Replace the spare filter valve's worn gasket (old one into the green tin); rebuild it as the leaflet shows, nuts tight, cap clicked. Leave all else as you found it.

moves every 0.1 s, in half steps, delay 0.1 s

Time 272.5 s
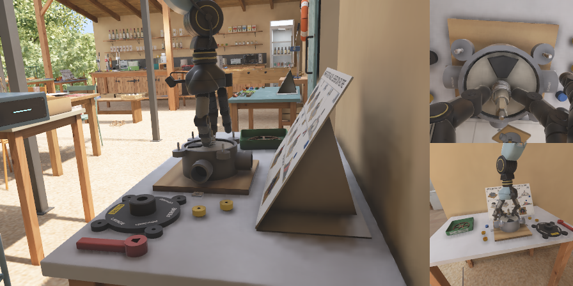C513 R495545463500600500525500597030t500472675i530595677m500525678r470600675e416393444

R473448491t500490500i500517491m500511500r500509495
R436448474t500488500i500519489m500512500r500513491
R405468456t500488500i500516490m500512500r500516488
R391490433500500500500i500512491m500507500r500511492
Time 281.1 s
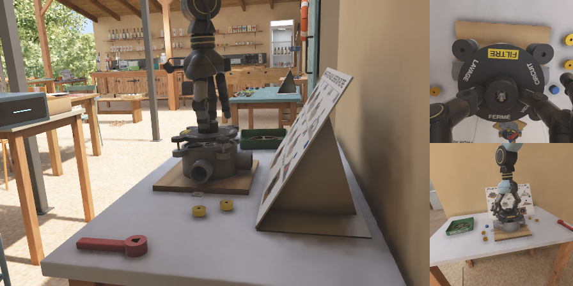C513 R494537463501600500524500597045t500465675i530595676m500533678r470607671e411389442

R499508502
R500510500
R500510500
R500510500
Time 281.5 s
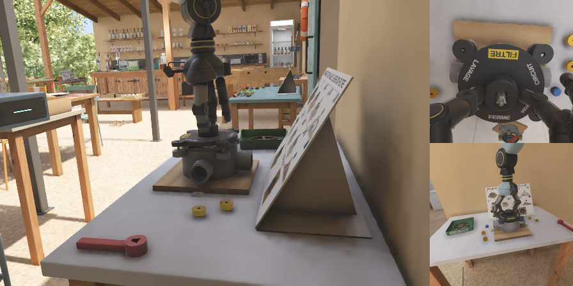C513 R494539463501600500524500597045t500465675i530595676m500533678r470607671e412390442

R498510499
R498510499
R500510500
R500506500
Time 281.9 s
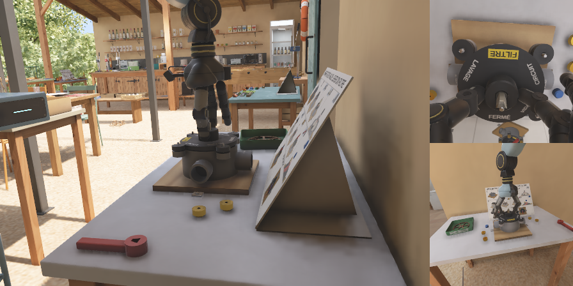C513 R494541463501600500524500597045t500465675i530595676m500533678r470607671e413391442

hold
R500498500
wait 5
R500500500500498500500t500512497m500480495r500501500
Rt500501500m500499500
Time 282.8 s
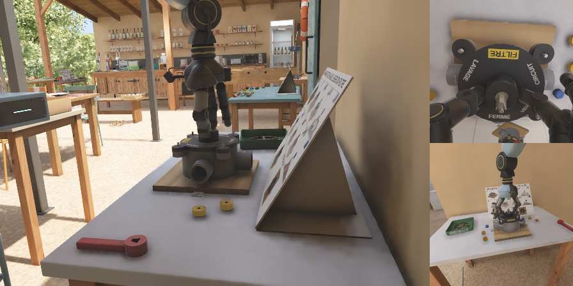C513 R494542463501600500524500597045t500465675i530595676m500533678r470607671e413392442

Rt500499500m500501500
R500500500500502500500r500500501
Rt500499500r500500501
R498494499m500500499r500499501
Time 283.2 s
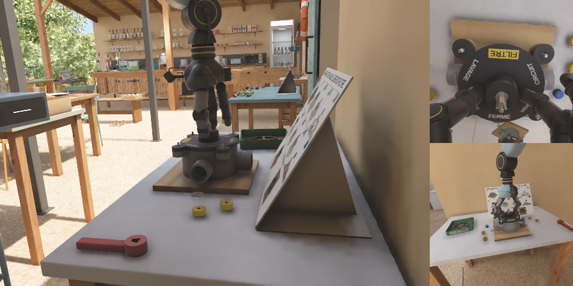C513 R494542463501600500524500597050t500463676i530595676m500535678r470608671e414392442

R499466497t500495500i500502499m500505500r500501499
R501434491t500492500i500514492m500508500r500510493
R504420470t500494500i500517491r500514490
R505432452499500502500t500497500i500521487m500503500r500514489
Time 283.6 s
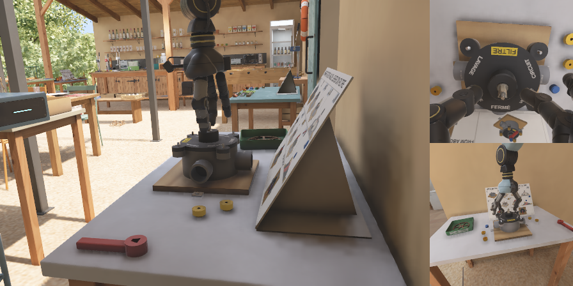C513 R494533462501600500524500597060t500458676i530602672m500541678r470611668e410389442

R507462457i500516489r500507494
Ri500512491m500499500r500505496
Rr500505496
Ri500503497
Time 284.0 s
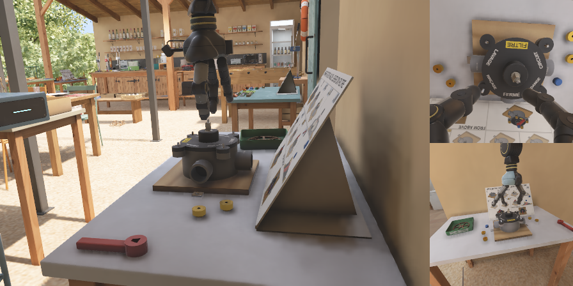C513 R495526456500600500524500597063t500456676i530623659m500542678r470619662e405386439

Ri500501499r500505496
Rt500497501i500499500m500502500r500501498
Rt500486504i500492507m500514503r500492506
Rt500468505i500479515m500531504r500482513
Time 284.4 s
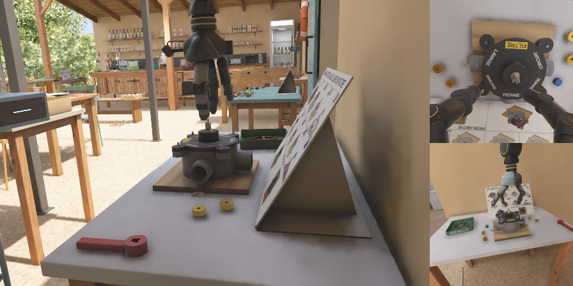C513 R495527456500600500524500597065t500455676i530623658m500543678r470621660e405386439

Rt500457500i500472518m500536501r500476514
Rt500468498i500475514m500534497r500481510
Ri500485507m500521496r500489504
Rt500490496r500495501
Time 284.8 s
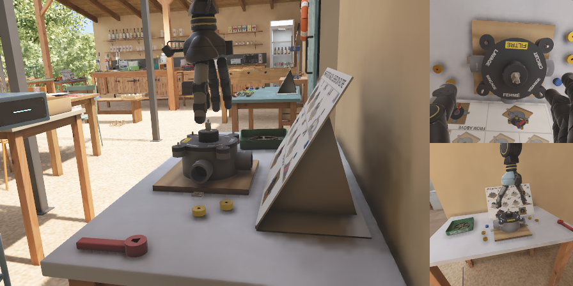C513 R495527456500600500524500597146t500415679i530595677m500584680r470594677e405386439

hold
hold
R502486485t500500499i500496500m500497500r500496500
R504478470t500505500i500492500m500494500r500493500
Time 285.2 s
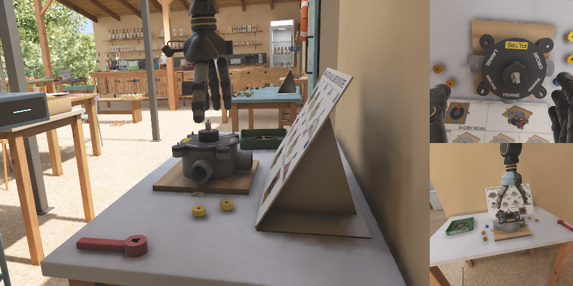C513 R495526456500600500524500597152t500409676i530591678m500590678r470590678e405386439

R507482457t500509500i500490500m500491500r500490500
R507498453t500510500i500490500m500490500r500490500
R509510450t500510500i500490500m500490500r500490500
R507512449t500508500i500490500m500490500r500490500
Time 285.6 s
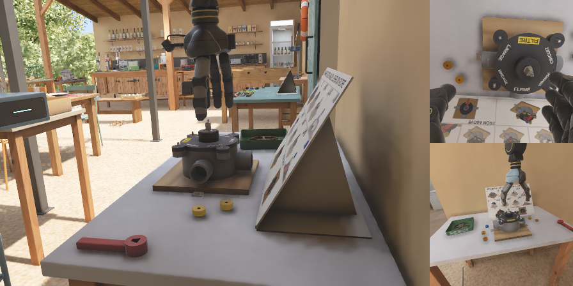C513 R497524447500600500524500597136t500419676i530578678m500578679r470578678e404385436

R507514449t500507500i500489500m500490500r500490500
R509516450t500506499i500489500m500490499r500489500
R509518450t500506499i500489500m500490499r500489500
R508520451t500507500i500489500m500490500r500489500
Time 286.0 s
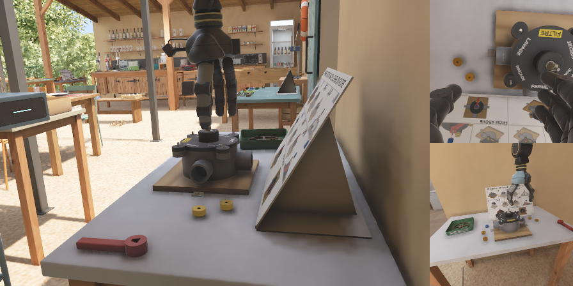C513 R498527437500600500524500597115t500427676i530565678m500566678r470565678e406387431

R505520452t500508500i500489500m500490500r500489500
R506520450t500509500i500488500m500489500r500488500
R507522453t500510500i500488500m500488500r500488500
R507526453t500510500i500488500m500488500r500488500
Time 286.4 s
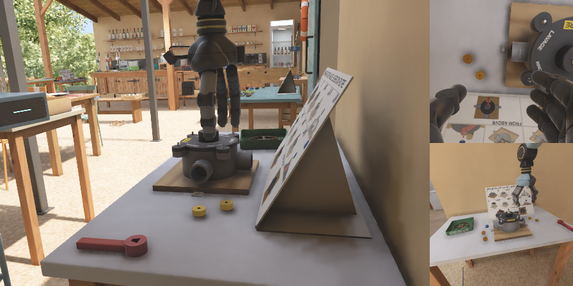C513 R499531427500600500524500597094t500436676i530551678m500553678r470552678e408390426

R507530457t500510500i500489500m500488500r500489500
R506532459t500510500i500489500m500488500r500489500
R505538464t500510500i500488500m500488500r500488500
R505540468500502500500t500510500i500489500m500488500r500489500
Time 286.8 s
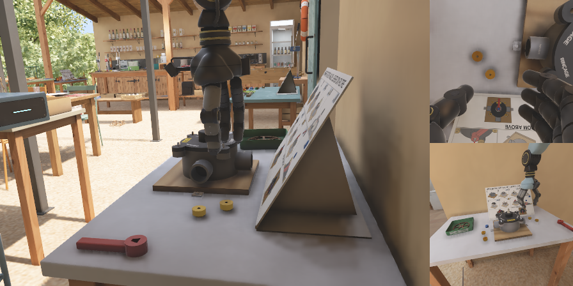C513 R501538419500600500524500597069t500447676i530538678m500539678r470538678e411393422

R504544474t500511500i500495500m500495500r500495500
R504546477t500512500i500496500m500495500r500496500
R504550481t500512500
R502550485t500512500
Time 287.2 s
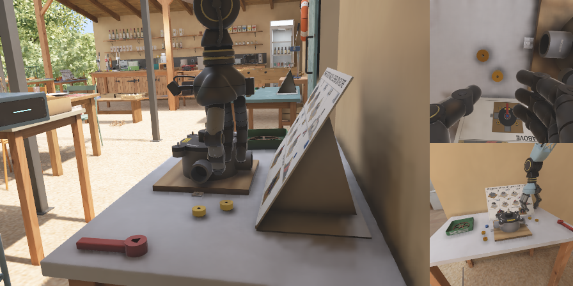C513 R502548413500600500525500597046t500460676i530529678m500530678r470530678e417400417

R501550491t500505498i500496499m500496499r500496499
R499548495t500502500i500499500m500499500r500499500
R498532499t500503500
Rt500507499i500498500m500498500r500498500
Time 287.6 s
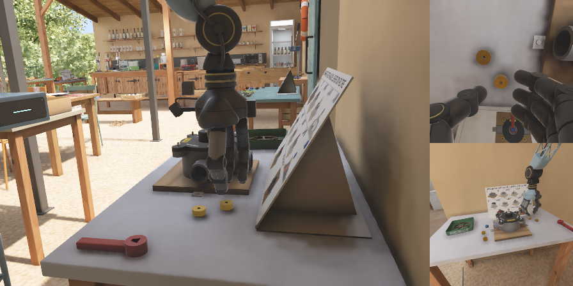C513 R502557412500600500525500597038t500466676i530527678m500528678r470528678e420404416

Rt500514496i500494498m500493498r500493498
Rt500501500i500501500m500501500r500501500
hold
R501508498
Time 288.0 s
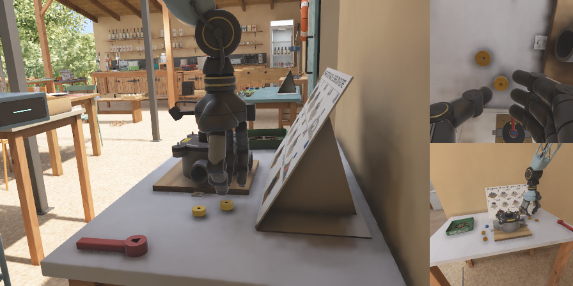C513 R502557412500600500525500597028t500474674i530525677m500525677r470525677e421405416

R500524496
R499538495
R498542496
R498534499
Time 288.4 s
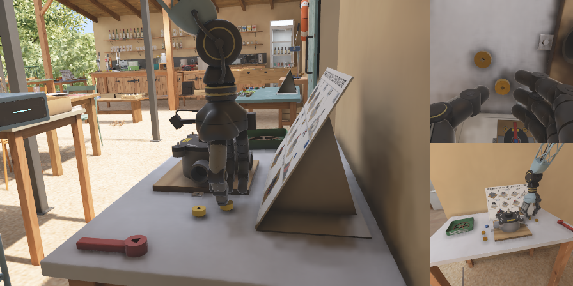C513 R501562411500600500525500597035t500470676i530528678m500528678r470528678e423407415

R500524500
R500516500
hold
hold
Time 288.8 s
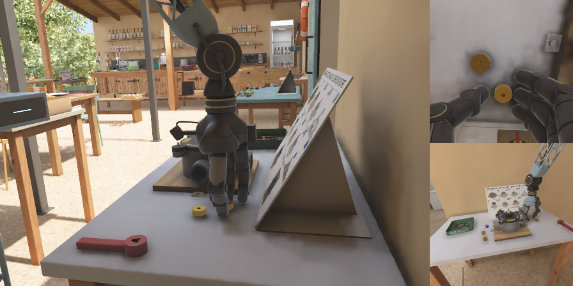C513 R501567411500600500525500597035t500470676i530528678m500528678r470528678e425410414

hold
Rt500501500i500498500m500499500r500499500
Rt500505500i500495500m500495500r500495500
Rt500508500i500492500m500492500r500492500
Rt500509500i500495500m500494500r500495500
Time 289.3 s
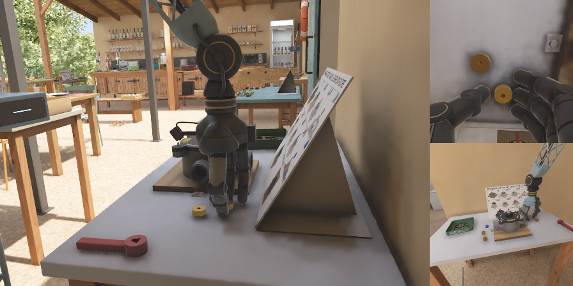C513 R501567411500600500525500597031t500472676i530525678m500526678r470526678e426410414

Rt500505500i500495500m500495500r500495500
Rt500501500i500499500m500499500r500499500
Rt500502499i500499500m500497499r500499500
Rt500505498i500498499m500495498r500498499
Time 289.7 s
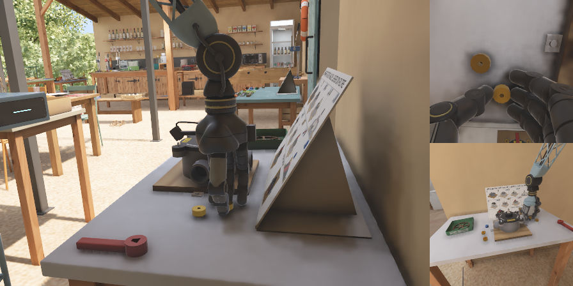C513 R501567411500600500525500597024t500476676i530520678m500523679r470521678e425410414

R500498500t500507497
R500486500500498500500i500498499r500498499
R501470503500492500500t500507498i500498499m500493498r500498499
R500444507500468500500
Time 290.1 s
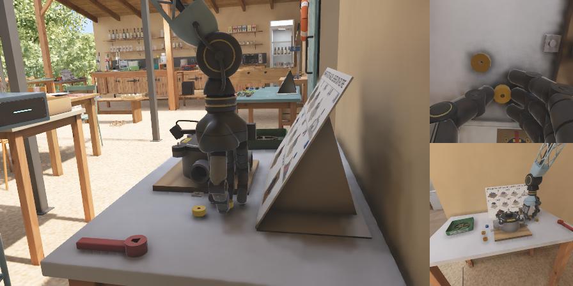C513 R501566411500600500524500597023t500478675i530518677m500524678r470519677e425410414

R500426512500442500500t500505499
R500416523500428500500i500499500m500492498r500499500
R501422538500424500500
R504428551500424500500e468470502
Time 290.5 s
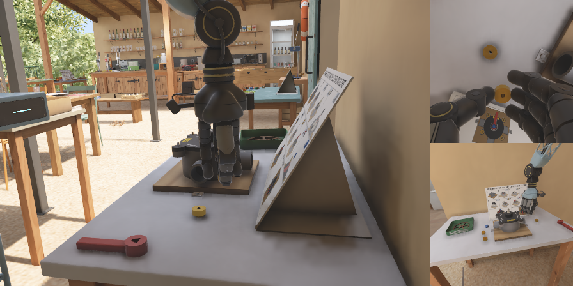C513 R501551415500600500485500599023t500478675i530517677m500524678r470518677e418403412

R503434558499424502500e475476506
R503438565499426502500
R503444569500426500500
R505448570500426500500
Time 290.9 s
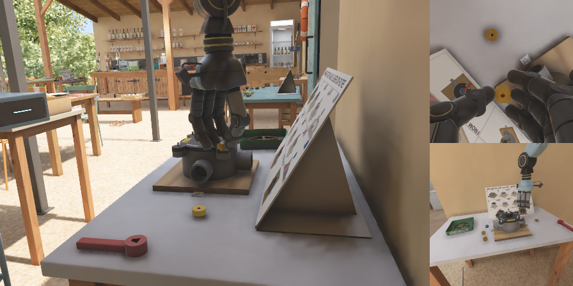C513 R502538427500600499436501577023t500478675i530517677m500524679r470517677e412398413

R502456571500426500500
R503476565501434503500
R502494552502448501500
R503504530502470501500
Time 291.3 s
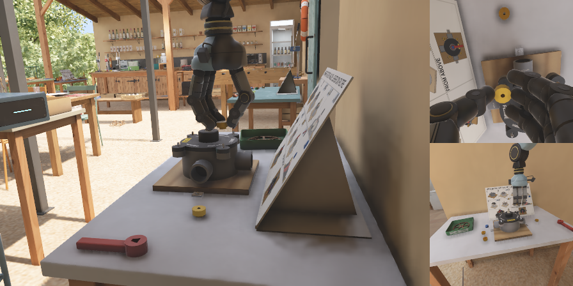C513 R503531440500600500408500538023t500478675i530517677m500524679r470517677e411396413

R500502512
hold
hold
R497512501
R496524500
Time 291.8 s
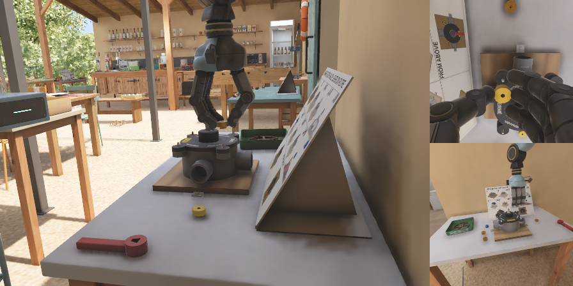C513 R503531443500600500405500530023t500478675i530517677m500524679r470517677e412398412

R496534500
R500530500
R499526502
R500518500
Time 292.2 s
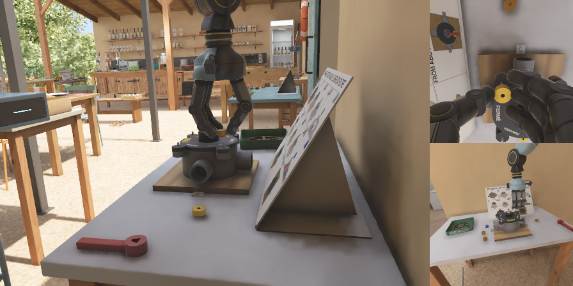C513 R503537443500600500405500530023t500478675i530517677m500524679r470517677e414400412

hold
R500502500
Rm500491497
hold
hold
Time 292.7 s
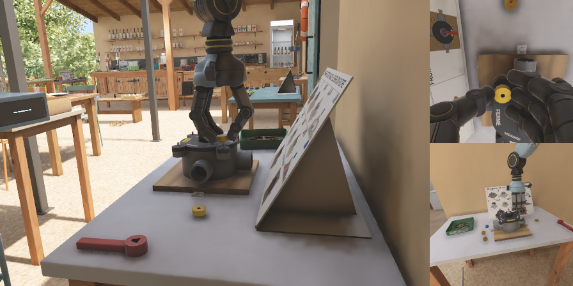C513 R503539443500600500405500530023t500478675i530517677m500524679r470517677e415401412

hold
R498502499
R498504499
R500508500
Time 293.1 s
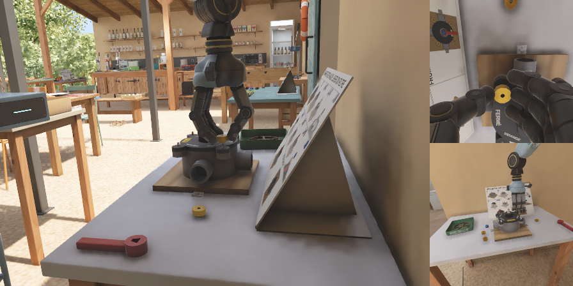C513 R503540443500600500405500530023t500478675i530517677m500524678r470517677e415401412

R500508500
R500508500
R498508499
R500510500
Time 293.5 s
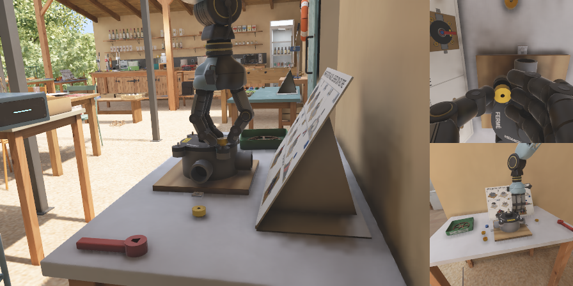C513 R503541443500600500405500530023t500478675i530517677m500524678r470517677e416401412

R500508500
R500500500
hold
hold
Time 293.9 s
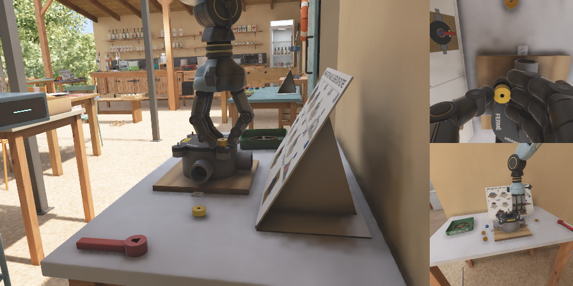C513 R503542442500600500405500530022t500478676i530517677m500523678r470517677e416402412

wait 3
R499500502500506500500
R500500500500540500500t500509497i500498500m500490498r500498500
R501500498500578500500t500512496i500497499m500489497r500497499
R501500498500600500500i500497499r500497499
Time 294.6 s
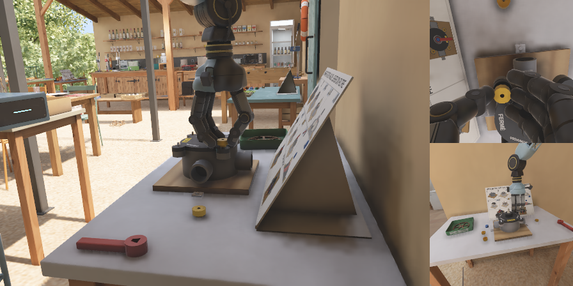C513 R503542442500600500411499546022t500478676i530516677m500523678r470516677e416401413

R500500500500604500500i500497499m500488496r500497499
R498500499500604500500m500487496
R500500500498604499500
R500500500498604499500m500486496
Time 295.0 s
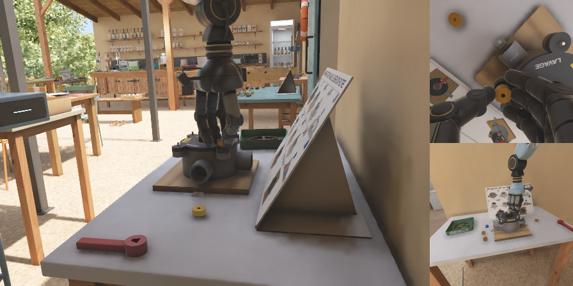C513 R503542442500600500465499594022t500479675i530513676m500524678r470513676e416398422

R500500500500604500500
R500500500501604498500
R500500500501604498500
R500500500500602500500
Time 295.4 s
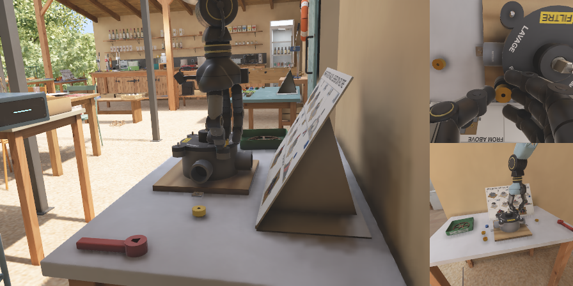C513 R502542442500600500536500593022t500479675i530513676m500524678r470513676e416395432

R500500500500602500500
R502500501500604500500
R502500501500604500500
R503500499500604500500
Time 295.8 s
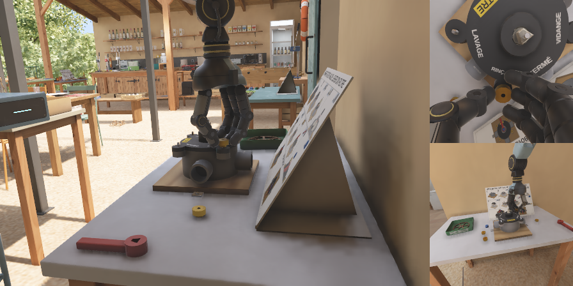C513 R502542443500600500589500545022t500479675i530513676m500524678r470513676e416394441

R502500501500604500500
R503500499500604500500
R503500499500604500500
R503500499500604500500e504506556
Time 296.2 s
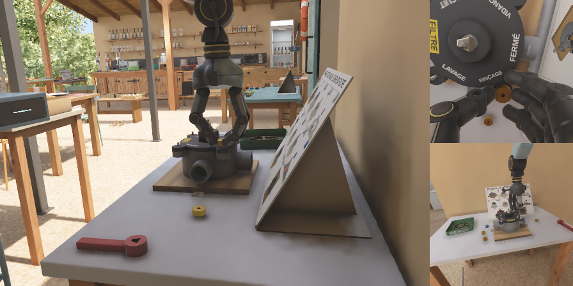C513 R502542443500600500597500474022t500479675i530513676m500524678r470513676e417394450

R501500498500604500500
R501500498500602500500
R501500498500602500500
R501500498502604501500
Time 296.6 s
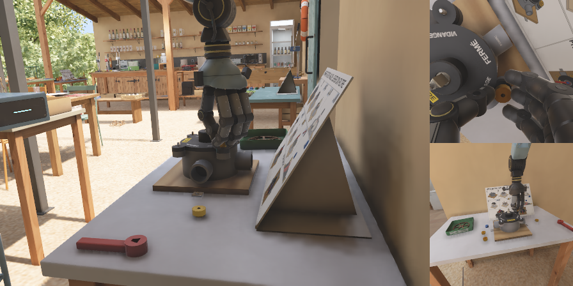C513 R502542443500600500555500417022t500479676i530513676m500524678r470513676e417395461

R501500498502604501500
R501500498500604500500
R501500498500604500500
R501502498500604500500
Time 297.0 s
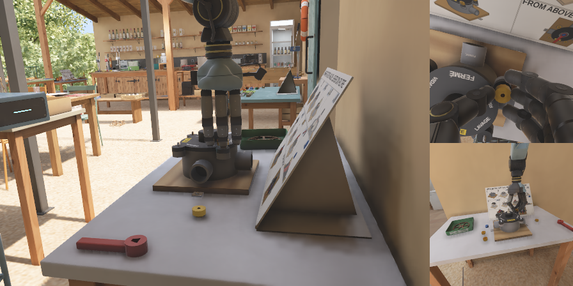C513 R503542443500600500485500401022t500479676i530513676m500524678r470513676e418397470

R501500498502602501500
R501500498500602500500
R501502498500604500500
R501500498500604500500
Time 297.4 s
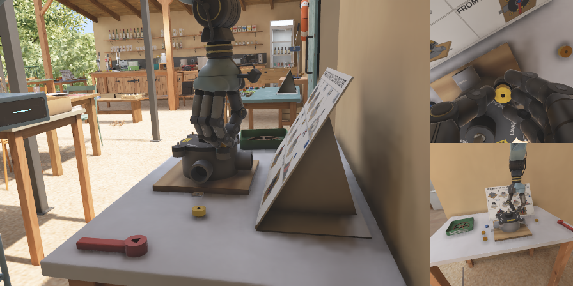C513 R503542443500600500423500436022t500479676i530513676m500524678r470513676e419401479

R499500497502604501500e506528552
R501500498500596500500
R501502498500562500500
R500500500500526500500
